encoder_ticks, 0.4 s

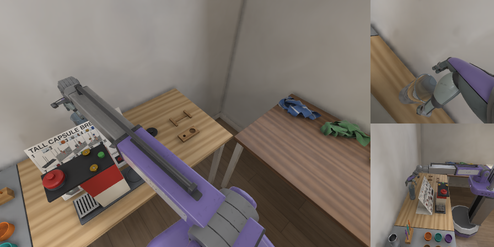R joints -15 92 284 3 -58 -5, 880 249 235, -4 -1 -100, 94 34 -5, 93, tips 14 -10 122, 24 104 119, 6 105 123, -9 31 78, -19 32 70. Torso joints 717. Base. Camera 22 129 894, 55 -36 -75, -55 -84 0
1876,3093,284,2085,1393,1986,93,14,-10,122,24,104,119,6,105,123,-9,31,78,-19,32,70,717,0,0,2048

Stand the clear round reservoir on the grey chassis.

1878,3078,284,2082,1407,1991,93,15,-10,122,24,104,119,6,105,123,-9,31,77,-17,32,70,717,0,0,2048
